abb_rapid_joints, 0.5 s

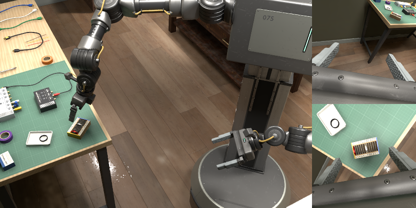R joints 68 84 -92 88 -68 -23 6, 345 -717 885, -1 -36 -93, -100 2 0, 110. L joints 46 19 -98 108 3 -30 -131, 397 -131 884, 31 -85 -43, -94 -34 0, 110. Torso joints 799. Camera 1246 -91 1919, -69 -22 -69, -31 95 0
T_ROB_R: MoveAbsJ [67.6,83.6,-92.4,88.2,-67.5,-22.6,6.1], vmax, fine, tool0;
T_ROB_R: g_MoveTo 110.0;
T_ROB_L: MoveAbsJ [46.2,18.6,-98.3,107.6,3.3,-30.3,-130.6], vmax, fine, tool0;
T_ROB_L: g_MoveTo 109.9;
Set_torso [799.2];

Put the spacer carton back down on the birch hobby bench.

Stop;
